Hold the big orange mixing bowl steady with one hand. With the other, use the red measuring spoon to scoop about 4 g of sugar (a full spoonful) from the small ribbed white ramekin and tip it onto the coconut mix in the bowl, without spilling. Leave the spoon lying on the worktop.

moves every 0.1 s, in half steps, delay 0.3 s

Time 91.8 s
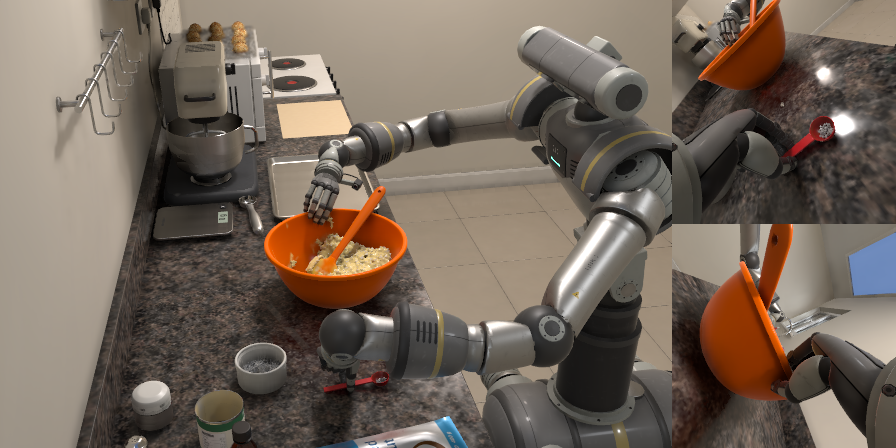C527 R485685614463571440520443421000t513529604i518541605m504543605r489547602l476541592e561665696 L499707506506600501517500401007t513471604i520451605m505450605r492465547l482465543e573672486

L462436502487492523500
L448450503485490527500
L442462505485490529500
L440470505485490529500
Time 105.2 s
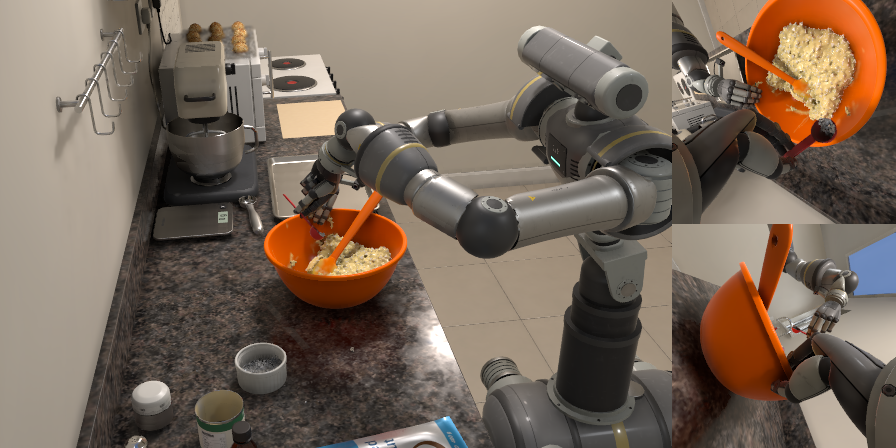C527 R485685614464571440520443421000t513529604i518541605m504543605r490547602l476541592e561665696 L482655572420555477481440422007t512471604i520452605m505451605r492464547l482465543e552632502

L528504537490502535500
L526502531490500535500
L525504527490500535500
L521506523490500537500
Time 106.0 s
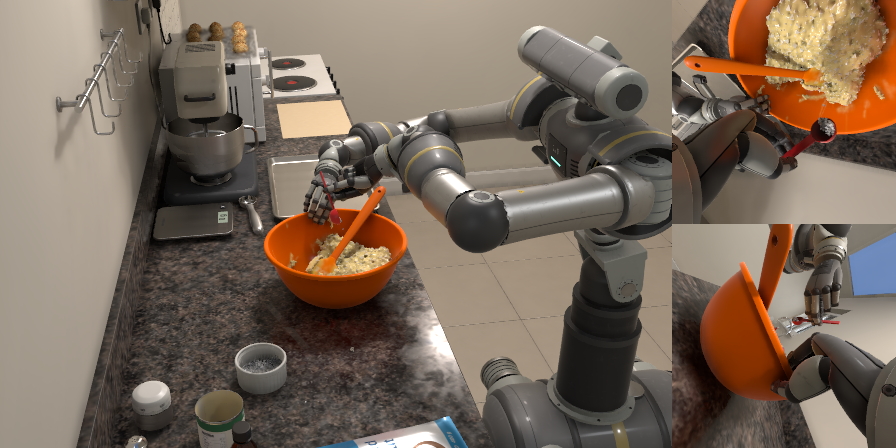C527 R485685614464571440520443421000t513529604i518541605m504543605r490547602l476541592e561665696 L493655586404502474517427434007t512471604i520452605m505451605r492464547l482465543e549633507

L510508506490500537500
L508510504492500536500
L508510502492500534500e495516514
L508508502492500532500e495512514
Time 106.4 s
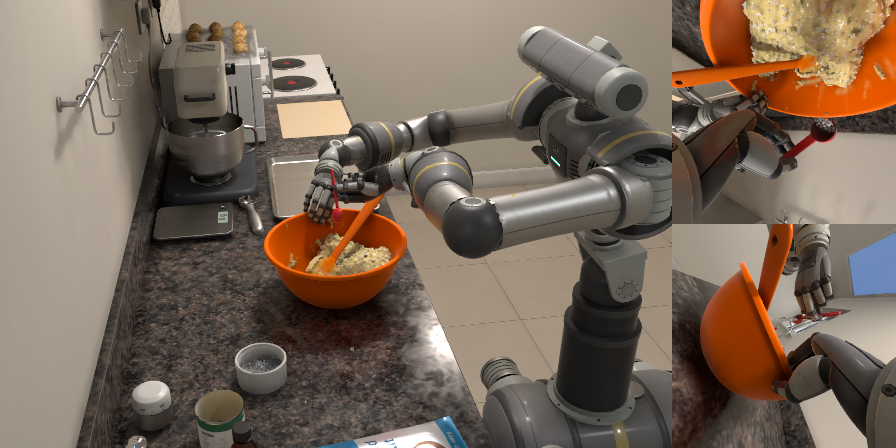C527 R485685614464571440520443421000t513529604i518541605m504543605r490547602l476541592e561665696 L496656587406477474534429439007t512471604i520452605m505451605r492464547l482465543e548638510

L506506502493500524500
L502506502495498514500
L500502500496500508500
L500500500
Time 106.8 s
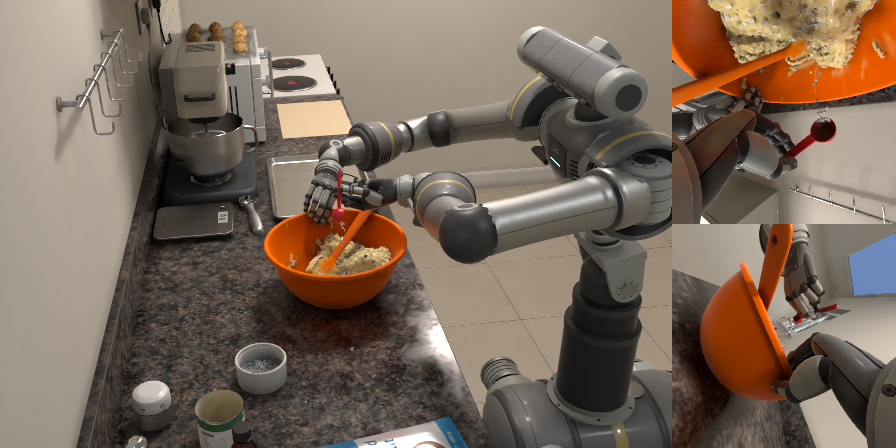C527 R485685614464571440520443421000t513529604i518541605m504543605r490547602l476541592e561666696 L498657588414455476550435442007t512471604i520452605m505451605r492464547l482465543e547641512

L500500500500500500500
hold
hold
hold
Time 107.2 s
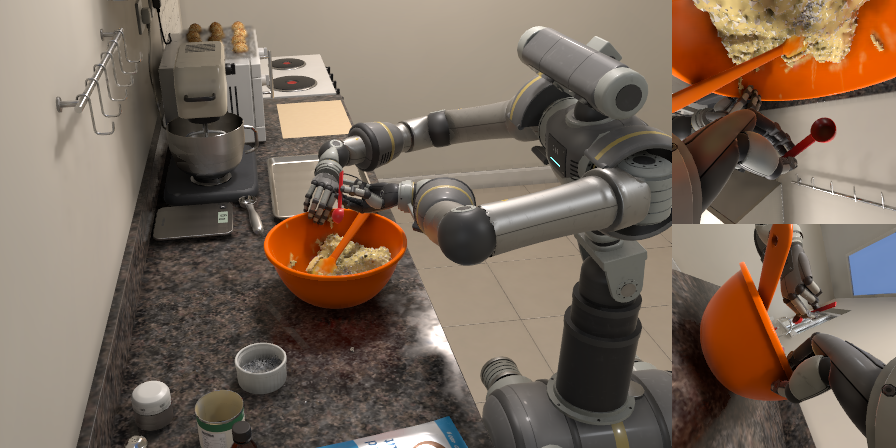C527 R485685614463571440520443421000t513529604i518541605m504543605r490547602l476541592e561666696 L498657588416451477552436443007t512471604i520452605m505451605r492464547l482465543e547641512

hold
hold
Rt503510497m500496498
hold
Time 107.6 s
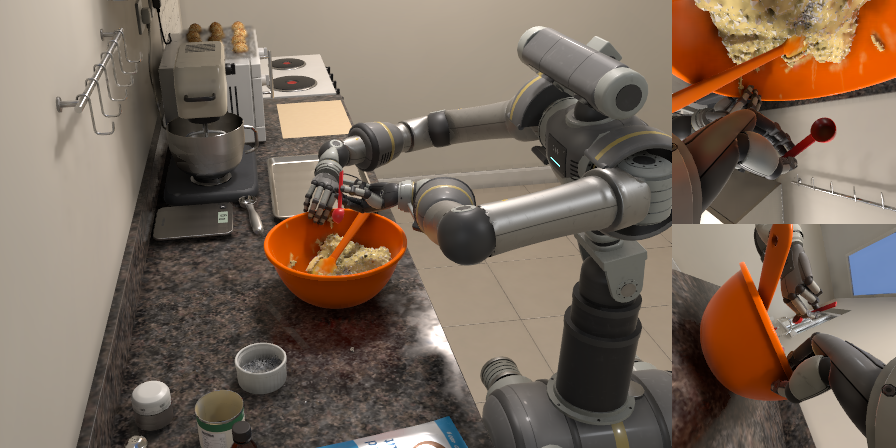C527 R485685614464571440520443421000t513530604i518541605m504543605r490547602l476541592e561666696 L498657588416451477552436443007t512471604i520452605m505451605r492464547l482465543e547642513

hold
hold
hold
hold
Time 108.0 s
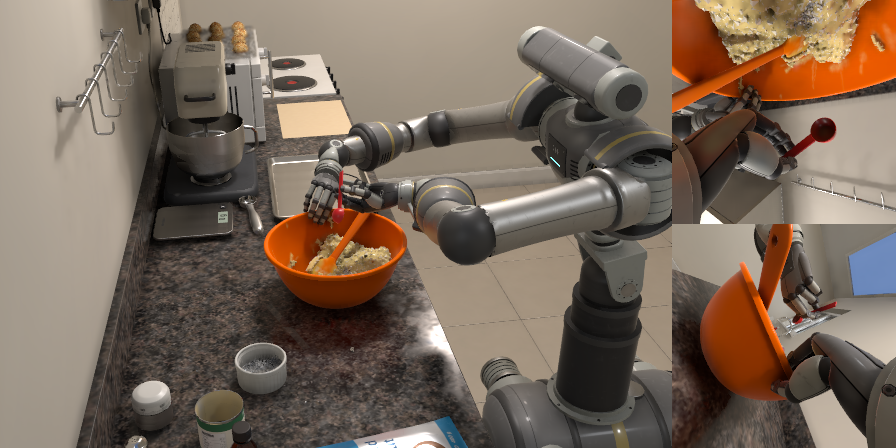C527 R485685614464571440520443421000t513530604i518541605m503543605r490547602l476541592e561666696 L498657588416451477552436443007t512471604i520452605m505451605r492464547l482465543e547642513

hold
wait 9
Li499506498m499506497
hold
hold
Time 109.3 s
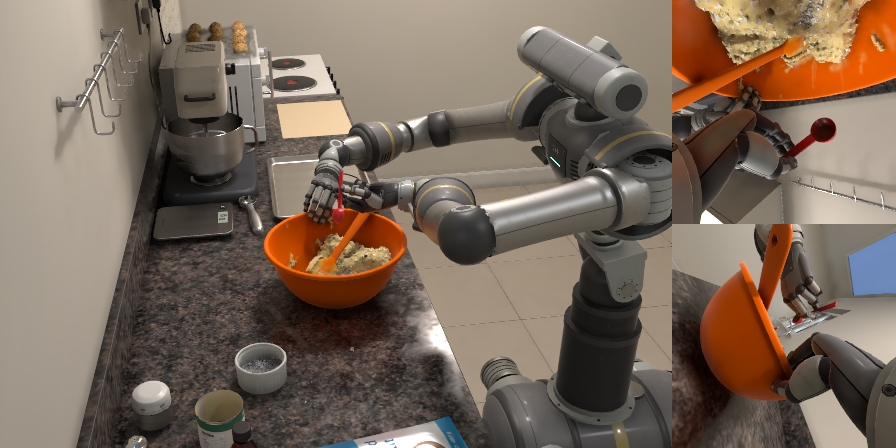C527 R485685614464571440520443421000t513530604i518541605m503543605r490547602l476541592e561666696 L498657588416451477552436443007t512471604i520452605m505451605r492464547l482465543e547641513

hold
hold
L498500498
L491498488506498498500
